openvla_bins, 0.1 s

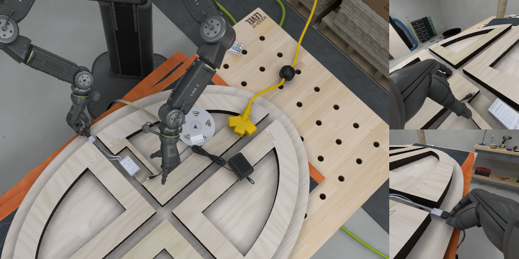R -389 9 1720, 34 70 63, -75 60 -28, 0, tips 13 30 105, 13 48 105, 6 38 53, -9 36 47, -19 35 43. L -121 132 1590, -45 52 73, -41 -84 35, 60, tips 12 10 103, 12 -88 104, 6 -36 63, -8 -34 55, -18 -33 50. Camera 1643, 6 -38 -92

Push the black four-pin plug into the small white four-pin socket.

128 128 128 128 128 128 1 128 128 128 128 128 128 128 128 128 128 128 128 128 128 128 128 128 128 128 128 128 191 128 128 128 128 128 128 128 128 128 128 128 128 128 128 128
